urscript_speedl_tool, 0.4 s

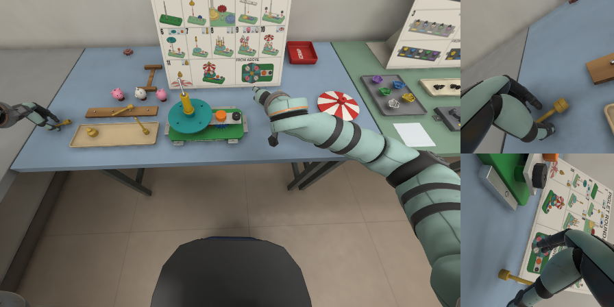R 126 381 387, 48 65 59, -74 -6 67, 81, tips 13 -10 103, 20 89 104, 6 90 105. L -570 426 334, 15 99 8, 49 0 -87, 15, tips 13 -20 105, 13 -59 105, 6 -36 62. Base. Head 1 46. Camera 439, 0 88 47, 100 0 0

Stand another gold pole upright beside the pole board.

speedl(in_tool([0.000, 0.000, 0.000, 0.00, 0.00, 0.00]), a=5) # right
rq_move(0) # right
set_thumb([0.000, 0.000, 0.000]) # right
set_index([0.000, 0.000, 0.000]) # right
set_middle([0.000, 0.000, 0.000]) # right
speedl(in_tool([0.013, 0.003, -0.007, -0.03, 0.36, 0.03]), a=5) # left
rq_move(208) # left
set_thumb([0.000, 0.000, 0.000]) # left
set_index([0.000, 0.000, 0.000]) # left
set_middle([0.000, 0.000, 0.000]) # left
set_base([0.000, 0.000, 0.000])
set_head([0.00, 0.00])
